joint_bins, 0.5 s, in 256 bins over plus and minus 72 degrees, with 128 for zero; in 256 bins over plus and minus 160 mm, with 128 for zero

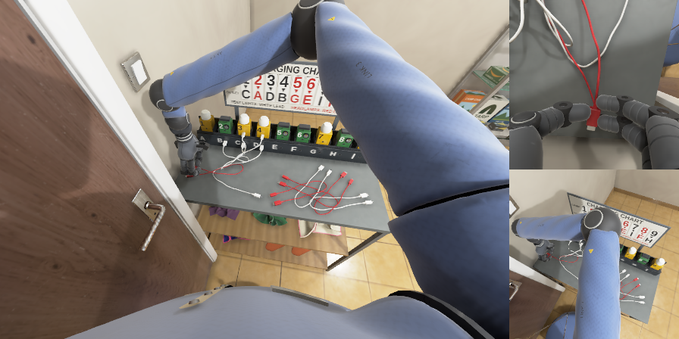R joints 100 -9 -114 89 -65 10 15, 648 275 57, -1 -1 -100, -99 13 1, 7, tips 0 -16 158, 15 12 159, -15 16 160. Torso joints 705. Base. Camera 133 2 714, 62 2 -79, 3 -100 0

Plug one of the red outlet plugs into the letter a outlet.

122 130 135 111 119 128 195 0 128 128 128 128 127 127 128 127 128 128 128 128 128
